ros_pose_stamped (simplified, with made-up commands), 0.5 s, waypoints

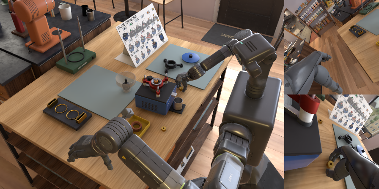R 395 -379 15, 0 0 -100, 81 -59 0, 32, tips 15 24 124, 23 71 125, 6 71 125, -10 40 66, -21 39 59. L 397 487 409, 0 0 -100, -100 0 0, 96, tips 15 12 123, 21 -106 124, 4 -106 125, -13 -107 122, -28 -104 102. Base. Camera 27 858 1142, 34 -65 -68, -90 -44 -2
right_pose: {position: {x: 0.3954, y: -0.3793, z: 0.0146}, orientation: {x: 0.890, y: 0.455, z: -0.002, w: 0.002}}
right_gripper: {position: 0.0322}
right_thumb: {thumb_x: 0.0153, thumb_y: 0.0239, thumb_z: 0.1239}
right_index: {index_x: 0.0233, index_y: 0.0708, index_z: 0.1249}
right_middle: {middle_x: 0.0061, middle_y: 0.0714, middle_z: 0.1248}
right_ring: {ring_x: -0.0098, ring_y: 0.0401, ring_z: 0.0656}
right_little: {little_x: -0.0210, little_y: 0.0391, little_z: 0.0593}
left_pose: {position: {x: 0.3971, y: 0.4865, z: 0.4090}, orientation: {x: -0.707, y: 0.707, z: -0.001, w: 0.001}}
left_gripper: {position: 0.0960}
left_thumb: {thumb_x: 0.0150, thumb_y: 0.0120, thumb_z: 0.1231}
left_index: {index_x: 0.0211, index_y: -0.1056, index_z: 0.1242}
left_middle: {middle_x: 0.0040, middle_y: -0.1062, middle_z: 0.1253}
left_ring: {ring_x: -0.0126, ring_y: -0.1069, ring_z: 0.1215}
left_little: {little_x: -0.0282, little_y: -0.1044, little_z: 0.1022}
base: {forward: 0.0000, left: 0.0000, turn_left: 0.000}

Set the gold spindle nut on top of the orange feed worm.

right_pose: {position: {x: 0.3955, y: -0.3795, z: 0.0144}, orientation: {x: 0.890, y: 0.455, z: -0.002, w: 0.002}}
right_gripper: {position: 0.0020}
right_thumb: {thumb_x: 0.0165, thumb_y: 0.0417, thumb_z: 0.1200}
right_index: {index_x: 0.0230, index_y: 0.0592, index_z: 0.1232}
right_middle: {middle_x: 0.0063, middle_y: 0.0602, middle_z: 0.1226}
right_ring: {ring_x: -0.0097, ring_y: 0.0400, ring_z: 0.0601}
right_little: {little_x: -0.0200, little_y: 0.0402, little_z: 0.0543}
left_pose: {position: {x: 0.3971, y: 0.4865, z: 0.4090}, orientation: {x: -0.707, y: 0.707, z: 0.000, w: -0.001}}
base: {forward: 0.0000, left: -0.0001, turn_left: -0.001}
